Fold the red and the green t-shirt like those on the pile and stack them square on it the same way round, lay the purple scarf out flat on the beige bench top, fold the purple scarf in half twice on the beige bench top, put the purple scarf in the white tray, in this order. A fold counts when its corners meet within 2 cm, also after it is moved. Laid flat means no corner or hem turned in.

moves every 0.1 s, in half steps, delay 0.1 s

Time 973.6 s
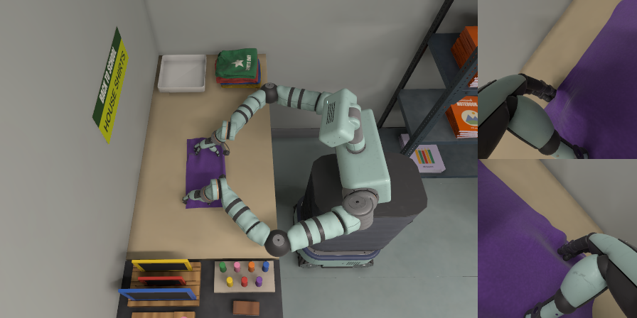C559 R462829456498600500401498511081t513492603i518590604m503589605e532792513 L454829397497600500599503486081t513506603i518411604m503410606e531788340

R523500506t500501500 L513504506502506501500
R518500502500502500500t500502500 L511502504
R512500502m500500501 L508502503499502502500
R506500502500502500500
hold
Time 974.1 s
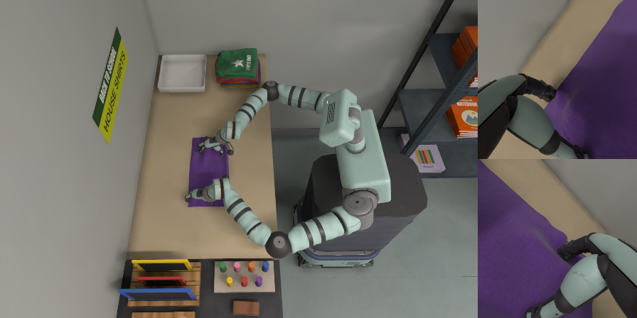C559 R466829457498600500401498513081t514494603i518590604m504589605e533792515 L456829398497600500598503482081t514506603i518411604m503410606e532788339

hold
hold
R502488501 L504490499
R502476501 L504478499t500500501
R503462499503498499500t499497500 L503464499500502500500t499502501m501501500
R505456498503492499500t499496500m500501499 L505458498500508500500t498503501
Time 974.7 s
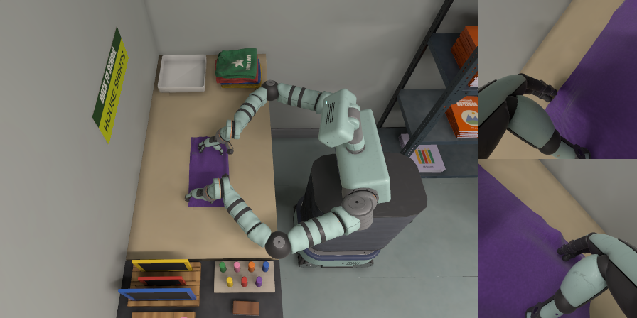C559 R465827457498600500401498514081t514494603i518590604m504589606e533791516 L456828398497600500598503482081t515507603i518411604m503410606e532787339

R501458498500484500500t499496500 L511458493500514500500t498503500
R498460495500476500500 L515460488499520497500t499502500
R494464492501474498500t500499500 L519464481499524497500
R492468491501474498500 L525468477499524497500
R492474491499480497500 L524476479499518497500
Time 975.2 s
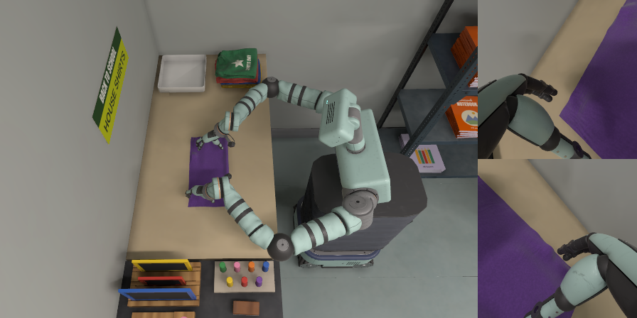C559 R465817456499600501400499497081t513489603i518590604m503590605e533786516 L459817396498600500595502468081t513510603i518411604m504410605e533783335

R496482494498486499500 L518484483501512498500
L511490491
R500496500500498500500
hold
hold
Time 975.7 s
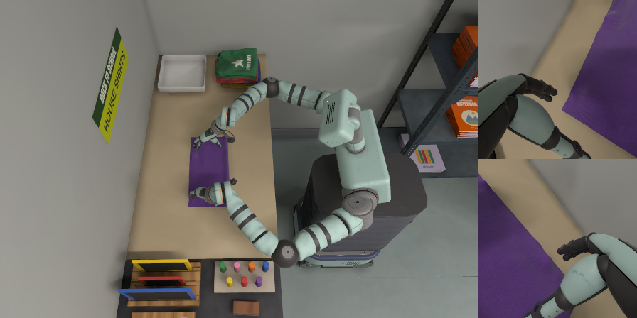C559 R463813455500600500401500485081t513489603i518590604m503590605e533785515 L463814392499600500591501459081t513510603i518411604m504410605e536782330

R504498499
hold
B503499500
B513495500
B527491501
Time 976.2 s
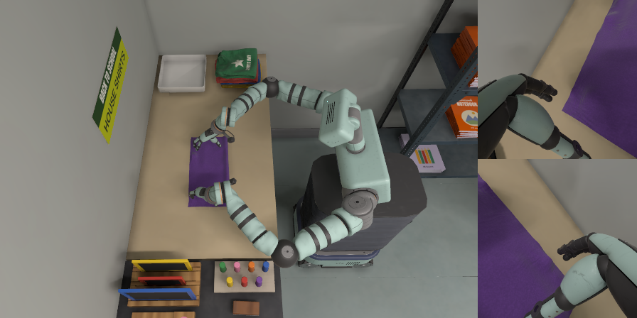C559 R463813455500600500401500485081t513489603i518590604m503590605e532785515 L462813392499600500591501459081t513510603i518411604m504410605e535782330

B538487501
B542485500
B542485501
B536488501
B524492500
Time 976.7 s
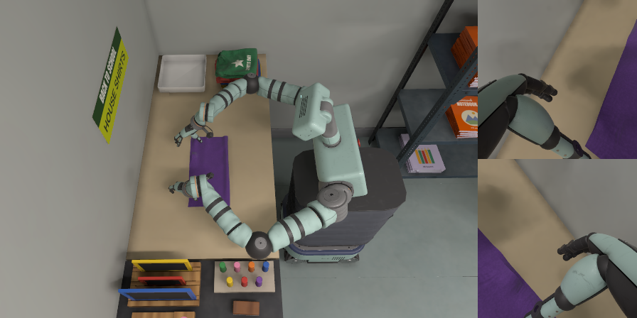C559 R438814463501600500401500485081t513489603i518590604m503590605e509785523 L438814400500600500591500459081t513510603i518411604m504410605e512782338

B511496500
hold
hold
hold
hold
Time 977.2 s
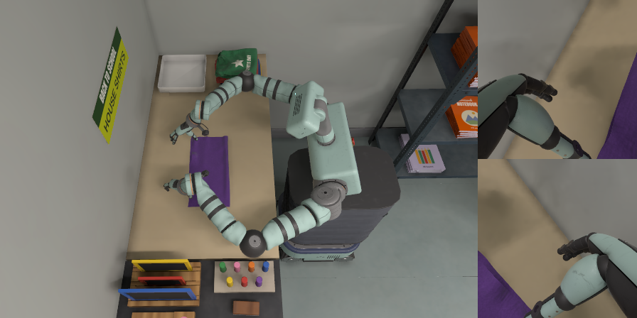C559 R437813463500600500401500485081t513489603i518590604m503590605e506785524 L437813401499600500591501459081t513510603i518411604m504410605e510781338

hold
hold
hold
R508494488500492500500t500507501i500497501m500497500 L515494494500506500500t500497501i500506501m500502500
R511494474500484500500t500512501i500492501m500491500 L524494491500514500500t500492501i500512501m500508500
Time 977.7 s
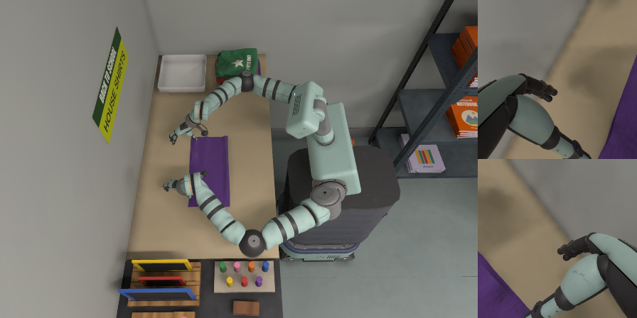C559 R437813462500600500402500483081t513490603i518589604m503590605e506785523 L437814400500600500591500457081t513510603i518412604m504411605e510782338

R515494463500476500500t500516501i500488501m500487500 L532496488500518500500t500488501i500515501m500512500
R517492457500470500500t500513500i500487500m500487500 L539496486500522500500t500488500i500513500m500511499
R517492455500468500500t500512500i500488500m500487500 L541494484500524500500t500489500i500513500m500511500
R518492453499468502500t500507500i500488500m500488500 L541494486500524500500t500489500i500511500m500512500
R516494453497470501500t500507500i500489500m500489500 L539494490501524498500t500488500i500505500m500512500
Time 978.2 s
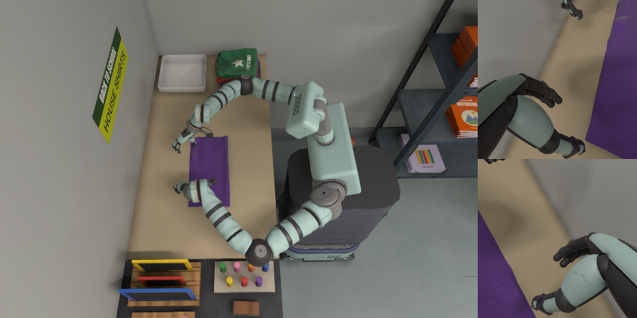C559 R440812452500600501409500460052t513508604i518573605m504573605e504787520 L446813397499600500581501442054t513495605i518431605m504425605e514782331

R514496454498470499500t500505500i500495500m500495500 L539496492501524498500t500495500i500504500m500505500
R513496456500468500500t500501500i500499500m500499500 L537496491500524500500t500496500m500505500
R514496454500468500500t500505500i500497500m500499500 L538496494500524500500t499500500i500501500m500501500
R514496454500470500500t500501500i500498500m500498500 L537496496499524497500t500493499i500505499m500503499
R514498454498470499500t500504500i500497500m500498500 L537496498499524497500t499500500i500501500m499500500
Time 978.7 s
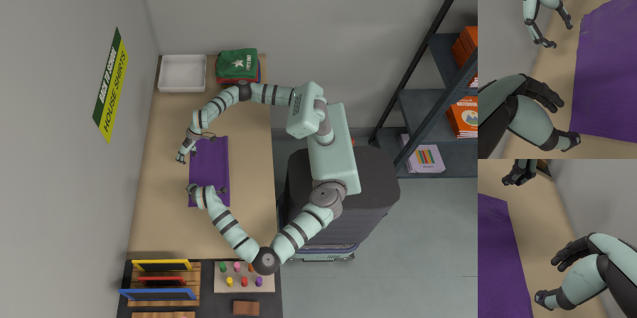C559 R444812439500600500425500434038t513514604i518564605m504565605e502788513 L456813395499600500566501424039t513487605i518436605m504435605e520783325

R512498453498468499500t501511498i500492499m500495499 L536498500500524500500t500493499i500505500m500503500
R509498455499468502500t499500500i500501500m500499500 L535498501500524500500t500501500i500498500m500501500
R509498455499470502500t500498500i500502500 L535498503501524498500i500498500m500501500
R510500453500470500500m500502501 L534500505501524498500
R510502453500470500500 L534502505500524500500
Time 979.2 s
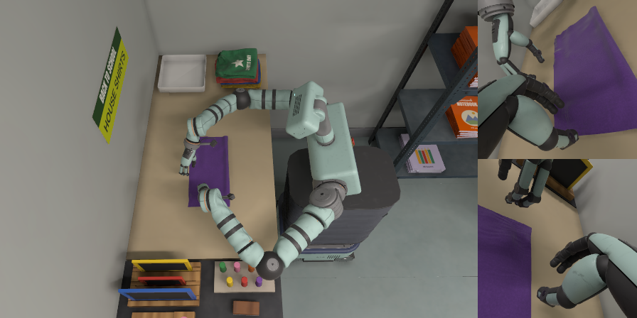C559 R446812425500600500448500415033t513517604i518563605m504563605e500790503 L465813395500600500546500411034t513484604i518437605m504437605e523784321

R509502455500470500500 L532502505500524500500
R509504455500468500500t500499500 L532502507500524500500
R507504454500468500500 L533502509500524500500
R507504454497470501500 L533504509500524500500
R507504454497470501500 L532506511501522498500
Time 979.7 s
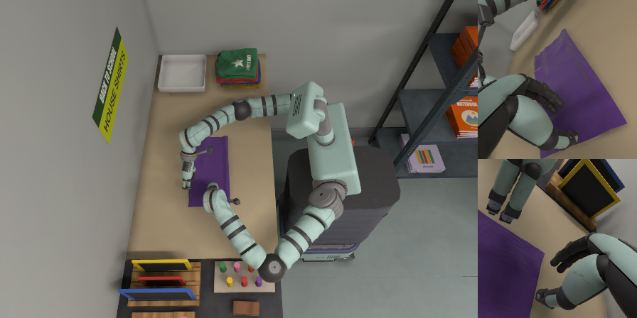C559 R447814412500600500476500403036t513515604i518563605m504564605e499789487 L474814396499600500525501403035t513485604i518437605m503437605e525786320

R505508455500470500500 L530506512501522498500
R505506455500470500500 L530506512500524500500
R506504464499476502500 L523504512498518499500
R508502477499484502500 L516500510498512499500
R506500494 L509498505500506500500
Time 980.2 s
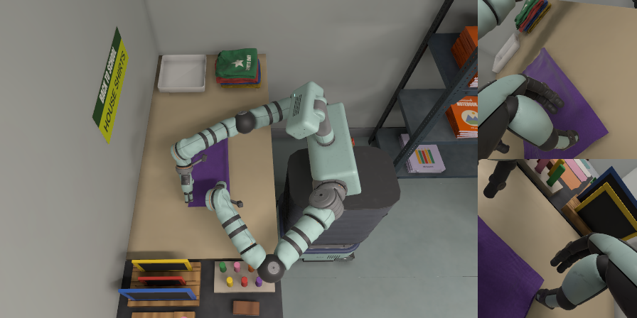C559 R448817399501600499502499400036t513515604i518564605m504564605e504783466 L481817399500600500505500400035t513485604i518437605m503437605e524788320

R508500503 L505498504
L503498503500500500500
hold
hold
L502496501
R508494507
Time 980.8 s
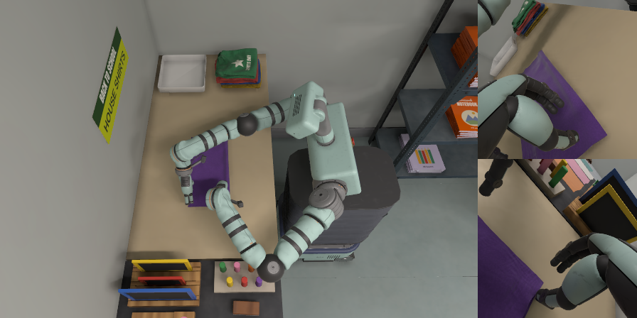C559 R448817398500600499503499400036t513515604i518564605m504564605e506780461 L482817399500600500504500400035t513485604i518437605m503437605e524789320

R507490511
R508484513
R509480516
R509482516
R507486515
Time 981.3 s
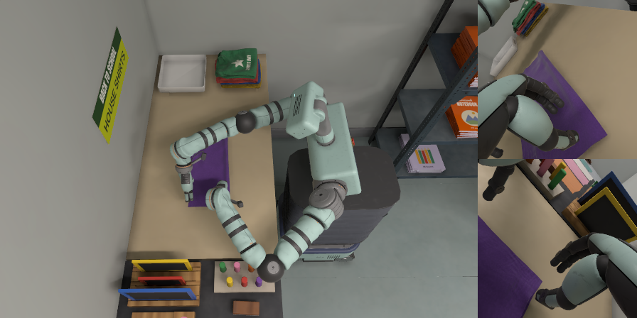C559 R448814401500600500503500400036t513515604i518564605m504564605e504781465 L481817399500600500504500400035t513485604i518437605m503437605e524789320

hold
hold
R505496504
hold
hold
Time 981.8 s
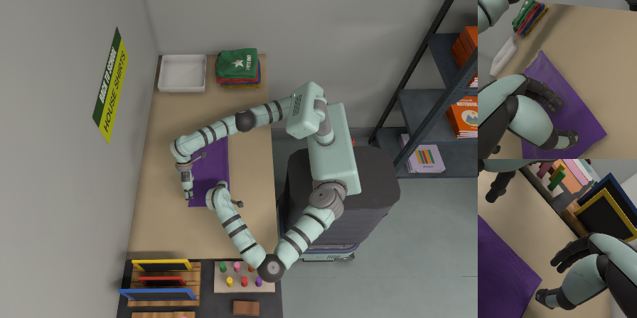C559 R448813402500600499503499400036t513515604i518564605m504564605e504782466 L481817399500600500504500400035t513485604i518437605m503437605e524789320

R507496504
R506496506
R506496521
R505496540
R504498556500502500500
R505498567500504500500
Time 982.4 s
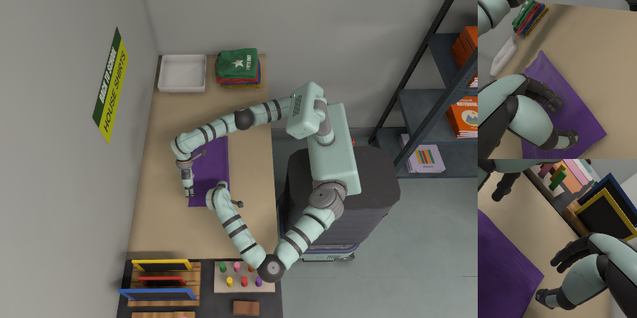C559 R448813406500600500503500400036t513515604i518564605m504564605e502784472 L481817399500600500504500400035t513485604i518437605m503437605e524789320

R503498571500504500500
R503498571500504500500
R503500571500504500500
R502500568501504498500e500508555
R502500568501504498500
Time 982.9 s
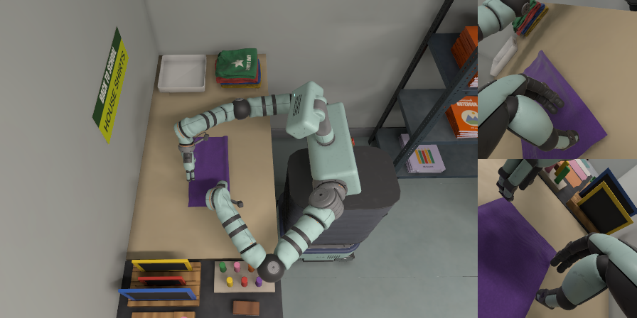C559 R448813424499600500499500400036t513515604i518564605m504564605e500792492 L481817399500600500504500400035t513485604i518437605m503437605e524789320

R501498570500504500500
R501502570500506500500
R502502568501508498500
R502504568501508498500
R500508568500506500500
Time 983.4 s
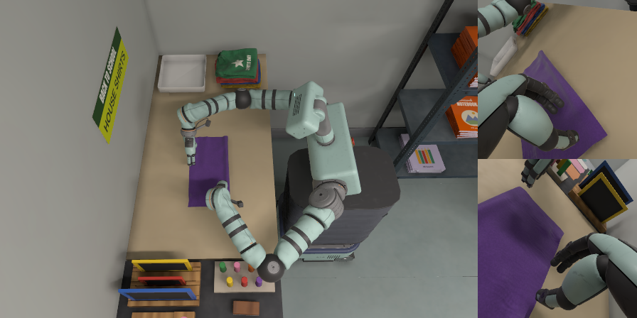C559 R448814443500600500493500400036t513515604i518564605m504564605e502795508 L481817399500600500504500400035t513485604i518437605m503437605e524789320

R500510568502506501500
R503510566502508501500
R503510566500508500500
R501510564500506500500
R502508551501504498500
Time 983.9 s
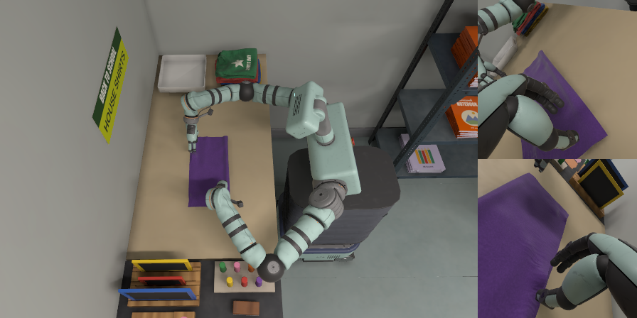C559 R448818464499600500486500401036t513515604i518564605m504564605e508798524 L481817399500600500504500400035t513485604i518437605m503437605e524789320

R503506535501504498500
R502502518
hold
hold
hold
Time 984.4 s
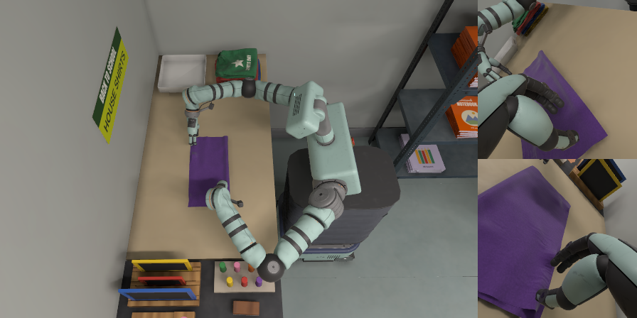C559 R448820470500600500484500401036t513515604i518564605m504564605e509799527 L481817399500600500504500400035t513485604i518437605m503437605e524789320

R497498501496500501500 L502500501
R490502503493500502500 L501504503
R488506504489500502500 L501506503
R486506504486500504500 L501508503
R488506504486502504500 L501510503
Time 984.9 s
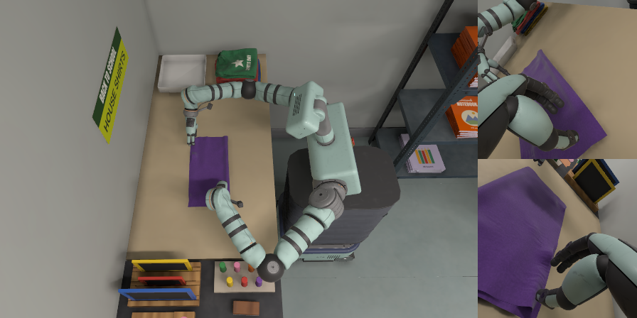C559 R445821470499600494484493402036t513515604i518564605m504564605e509800526 L481819400500600500504500400035t513485604i518437605m503437605e524789320

R492508504487502502500 L502510501
R497508503489500502500 L502512501
R499508502490500503500 L501512503
R502506501 L501512503
R502508501 L501514503
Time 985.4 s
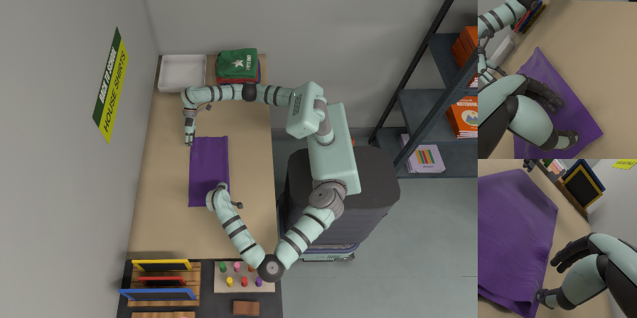C559 R443824471497598483483483403036t513515604i518564605m504564605e510805526 L481823400500600500504500400035t513485604i518437605m503437605e524792321

R502508501 L504514501
R504508499 L502514501
R507506498 L502514501
R509506499 L502512501
R509504499 L502508501
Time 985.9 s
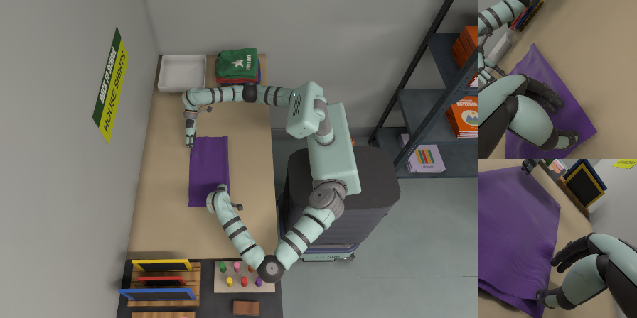C559 R443827470496598483483483403036t513515604i518564605m504564605e511807527 L481827400500600500504500400035t513485604i518437605m503437605e524794321

R509502499 L502504501
hold
hold
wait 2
R503498499 L502500501
hold
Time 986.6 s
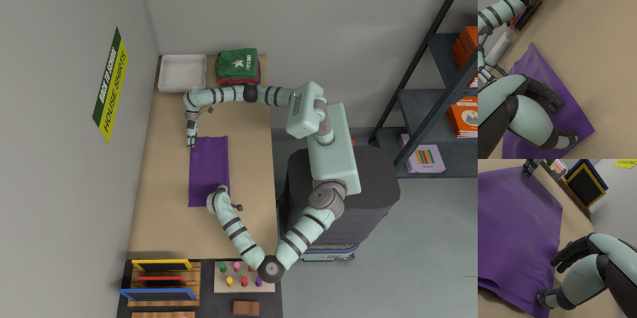C559 R444828470497598483483483403036t513515604i518564605m504564605e512808527 L481829400500600500504500400035t513485604i518437605m503437605e525795321

R502498501 L503500499
L503502499
L502502501
L502502501
hold
hold
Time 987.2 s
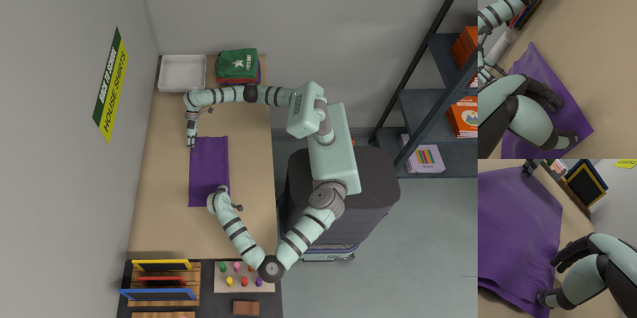C559 R444828470497598483483483403036t513515604i518564605m504564605e512808527 L481829400500600500504500400036t512485604i518437605m503437605e525795321

R502498501
R501498503 Lt501500501m500499501
R499498504
R498498506t500499501 L502500501i500499501
R497498508
R496498507t499498501
R496500507 Li500501500m500499500
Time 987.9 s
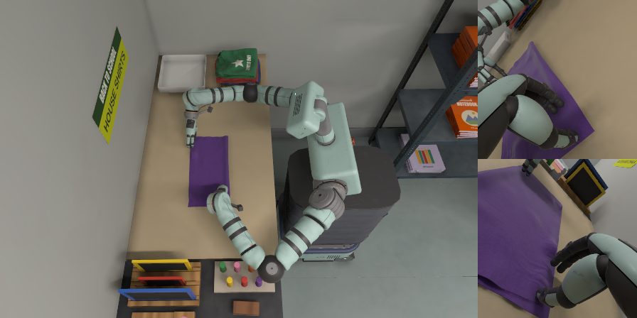C559 R444828472497598483483483403034t513517605i518564605m504564605e512808527 L481829400500600500504500400036t513485605i518436606m503436606e525795321

R497500508t499497500
R498498506 Li500500499
R498498506t499496500 Li500500499
Lt501501500
Rt498496500
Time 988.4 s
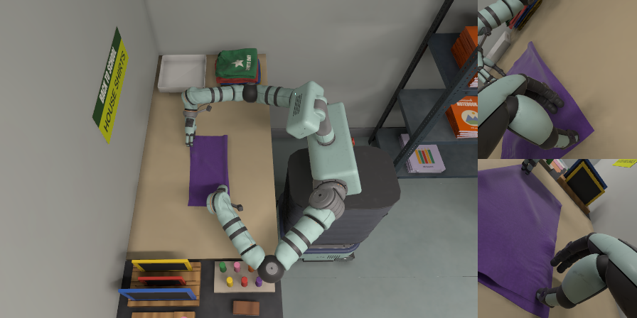C559 R443828473497598483483483403035t513516605i518564605m504564605e511807527 L481829400500600500504500400036t513485605i518437605m503436605e525795321

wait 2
R502490501
R502484501 Lt501501500
R503478497503498499500t500499500 L503500499t501500499
R506476494505496498500t501502500
R510476489509496499500
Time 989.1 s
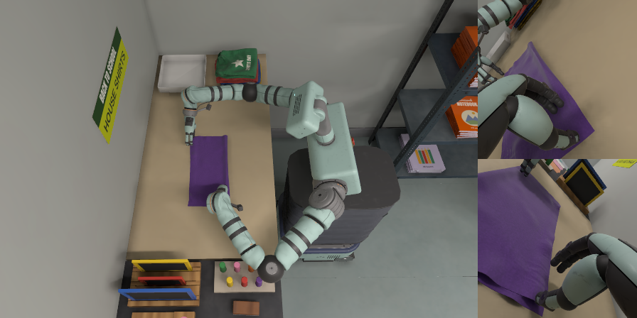C559 R443825473497599484484484403038t512513605i518564605m504564605e511806527 L481829400500600500504500400036t513485605i518436605m503436605e525795321

R513478486513494498500
R515480480515494499500
R518484477515494499500 Lm500501500
R517488481511494498500
R513492486507496498500 Lt500501501
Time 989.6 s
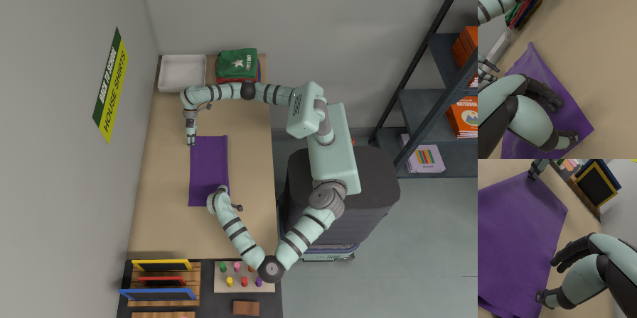C559 R446820468499600497489497401036t512515605i518564605m504564605e508799524 L481829400500600500504500400036t513485604i518436605m503436605e525795321

R507496492504498499500
hold
hold
R504494482500498500500
R505492461
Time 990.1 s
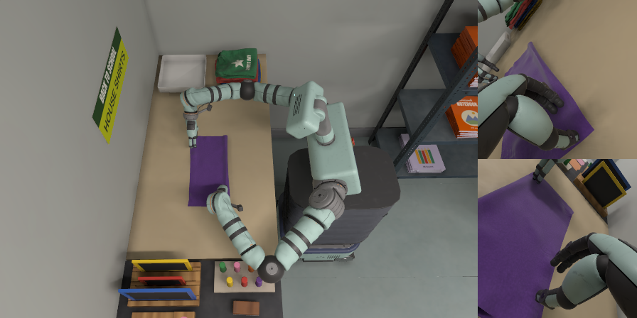C559 R447820467500600500490500400036t512515605i518564605m504564605e507799524 L481829400500600500504500400036t513485605i518436605m503437605e525795321

R502490444500496500500
R504490434500494500500
R503490429500494500500
R503494429500494500500
R504494427499494502500 Lt500501500m501499500
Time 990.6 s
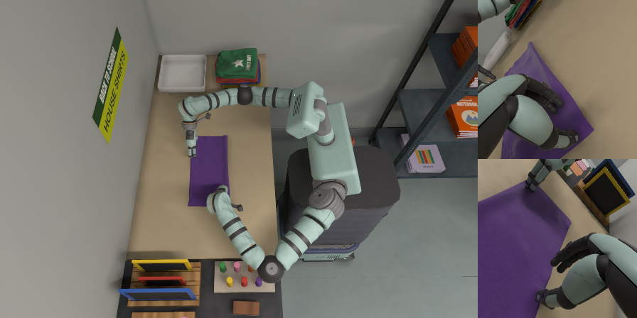C559 R448818452501600500495500400036t512515605i518564605m504564605e503797513 L481829400500600500504500400036t513485605i518436605m503437605e525795321

R506494428499494502500
R505496430500494500500
R502496431
R502498431499496502500 Lm499500500
R505500430 Lt499501500
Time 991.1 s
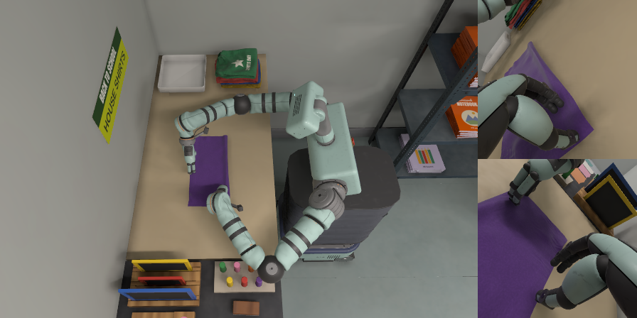C559 R448818432501600500500500400036t512515605i518564605m504564605e500794497 L481829400500600500504500400036t513485604i518436605m504436605e525795321

R504504432
R504504432
R504506432500498500500
R504508434
R504506446499498502500 Lt500502500
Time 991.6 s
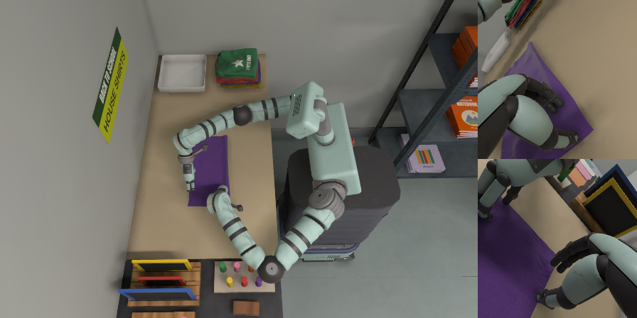C559 R448820412501600501502501400036t512515605i518564605m504564605e501791479 L481829400500600500504500400036t513485604i518436605m503436605e525795321

R503502465 Lm500501500
R505500485
hold
hold
hold
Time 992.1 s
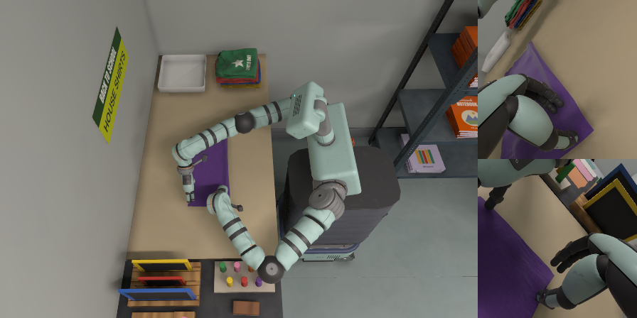C559 R448821403500600501503501400036t512515605i518564605m504564605e503787469 L481829400500600500504500400036t513485604i518436605m503437605e525795321

hold
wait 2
R504496506 Lt500501501
hold
R505498504
Lt500501500
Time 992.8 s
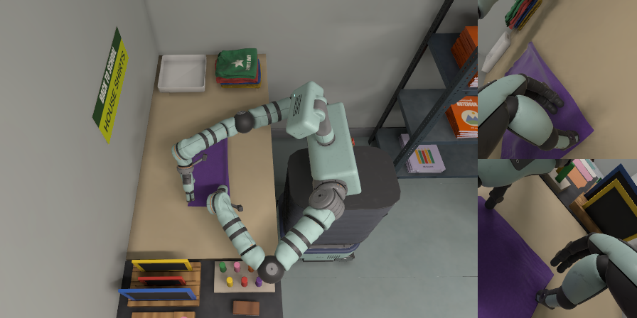C559 R448821403500600500503500400036t512515605i518564605m504564605e503788469 L481829400500600500504500400036t512485605i518436605m503437605e525795321

Lm500499500
R506500502 Lt500501500
R506504502
R504510501
R504516499498500499500
R504518499
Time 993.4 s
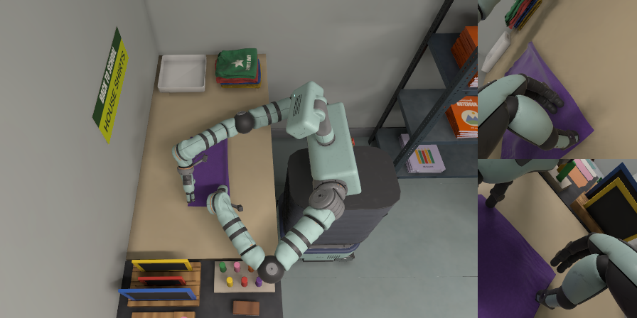C559 R448823403500600500503500400036t512515605i518564605m504564605e503788469 L481829400500600500504500400036t513485605i518436605m503436605e525795321

R504518501
R506514502
R506510500
R504504501
hold
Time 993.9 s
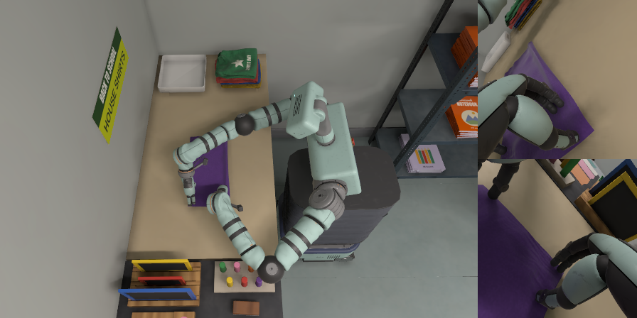C559 R448828402501600500503500400036t512515605i518564605m504564605e503791468 L481829400500600500504500400036t513485605i518436605m503436605e525795321

R506498502
hold
hold
R505496504
R505498504 Lt501501499
L501502503
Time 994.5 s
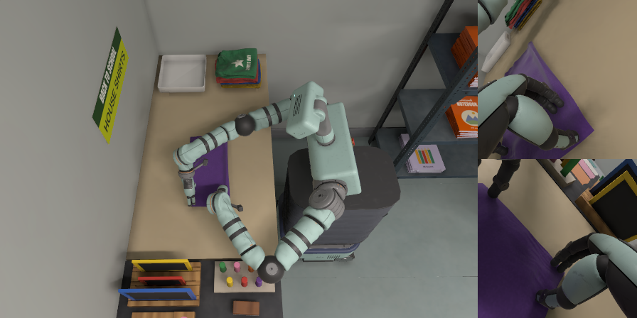C559 R448829402501600500503500400036t512515605i518564605m504564605e503791468 L481829400500600500504500400036t513485605i518436605m503436605e525795321

R505500504 L501504503
hold
L502504501t500498500
R503500503 Lt500494500i500503500m500501500
Lt501490500i500506500m500503500
hold
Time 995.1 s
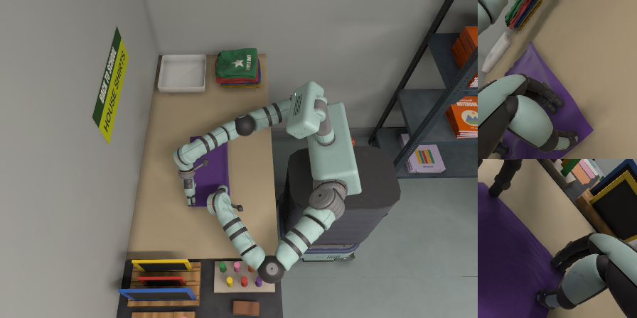C559 R448829402500600500503500400036t512515605i518564605m504564605e504791468 L481829400500600500504500400036t513485604i518437605m503437605e525796321

Lt501494500i500504500
Lt500498500m500502500
Rt501501500 Lm500502500
Lt500501500
hold
Rt501504500i500496500m500496500 L501504503t500499500i500502500m500502500
R504502506t500505500i500495500m500495500 L501504504t500492499i500506499m500504500
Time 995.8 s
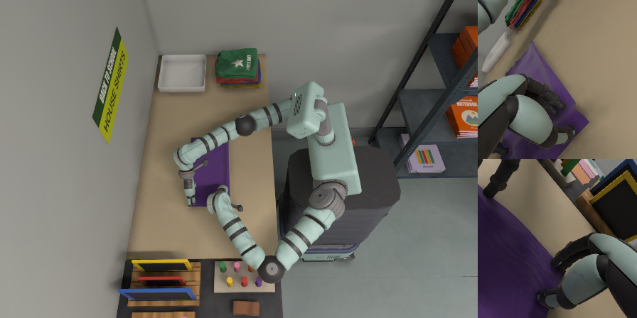C559 R448829402500600500503500400035t513515605i518563605m504563605e504791468 L481829400500600500504500400024t513478604i518442605m503441605e525796321

R504502508t500505500m500495500 L500504506t501484496i500510498m500506499
R503500510t500505500i500495500m500495500 L502504507t501483495i500511497m500506498
R503500510t500505500i500495500m500495500 L502504507t501486496i500509498m500506499
R503502510t500505500i500495500m500495500 L500502506i499507498m500505499
R502502511t500505500i500495500m500495500 L502502507
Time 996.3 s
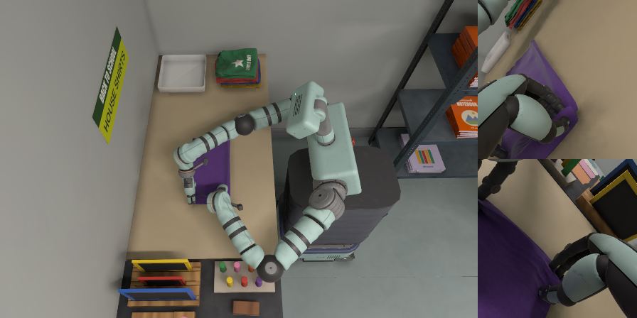C559 R448829403501600500503500400023t513521605i518556605m504556605e503792470 L481830402500600500504500400003t513465601i518451603m503449603e524796322

R502502511t500505500i500495500m500495500 L502502507t502491497i499507498m500504500
R503502510t500505500i500495500m500495500 L499504508i500508498
R503502510t500505500i500495500m500495500 L499504508t502490497
R502502511t500505500i500495500m500495500 L499504508t502489496i500509497m500504499
R502502511t500506500i500495500m500495500 L501504509t502488496
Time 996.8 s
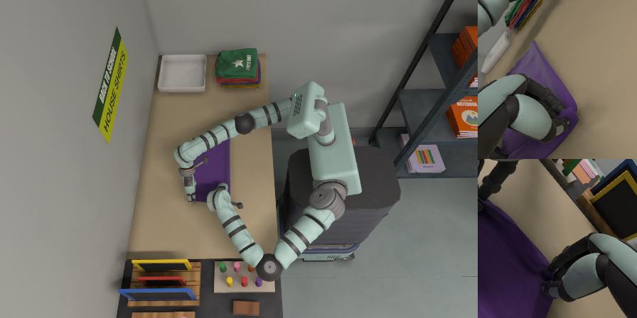C559 R449829405500600500503500400009t512527605i518550606m504549605e503793472 L481829403500600500504500400001t513466602i518452604m503451604e523796323

R501502509t501506500i500494500m500495500 L501504509
R502502507t501506500i500494500m500495500 Li499509497
Rt501507500i500493499m500494500 Lt502488495m501504499
Rt500506499i500495498m500494499 Li499510497
R501502504t500506498i499497499m500497499 L499504502t502487495
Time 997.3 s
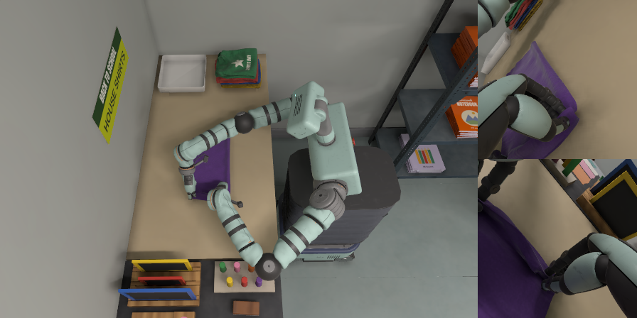C559 R449829406500600499503499400002t513530606i518545606m504544607e502794473 L481829404500600500504500400000t512465602i517452604m504452604e522796323

Rt501516495i499491497m500495497 Li500510496m500505498
Rt502524492i498487495m500492496 Li500510496
Rt503529489i498484493m501491495 Lt502486495i500511496
hold
hold
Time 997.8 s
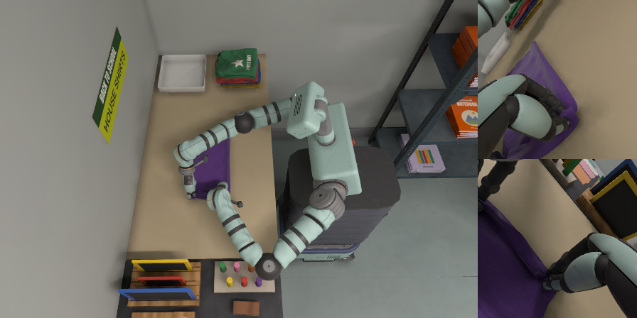C559 R448829406500600500503500400000t512531606i517543606m503543606e502794473 L481829404500600500504500400000t513465602i517453604m504452604e522796323

Lt502486494m500506498
R503502503
hold
R504496508 L501498504498502499500t502485494
R504490512497502501500 L501490511496502499500
R503482516 L501482517496502501500
R504474520496502501500 L503472522496504501500i499512495
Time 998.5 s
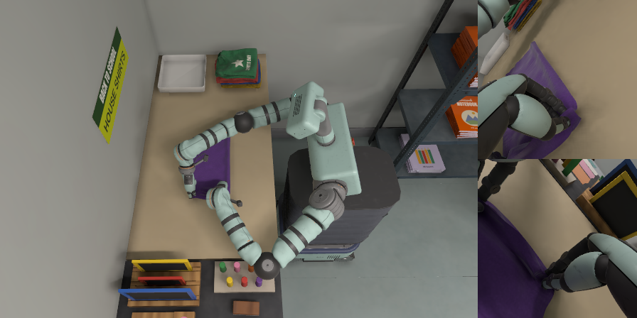C559 R448828407500600499503499400000t513532606i518543606m505543606e502795475 L481829405500600499503499400000t513465603i517453605m503453605e521796324

R506470521496502501500 L505468523496504501500m501506497
R504470525496502501500 L502468524496502501500
R504472525 L500470523496500501500
R502474524496500499500 L502472524m500506497
R502472524 L502472524498500499500
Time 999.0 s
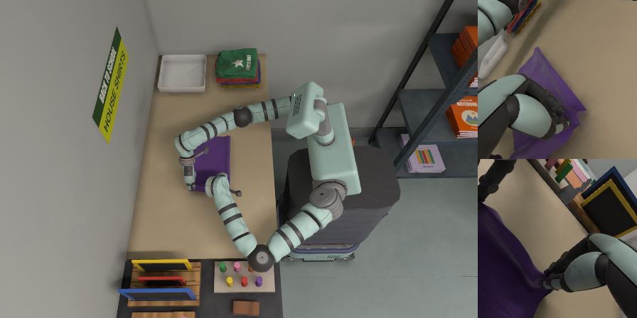C559 R449821412499600496501496400000t513532606i518543606m505543606e501795483 L481821411500600495500495400000t512465603i516453605m504453605e516790329

R504472525496500499500 L502470526496500499500
R504470527 L502470526496500501500
R503472528497500501500 L502472526
R503472528496500501500 L502474526497500501500
R504472527 L502474526496500499500
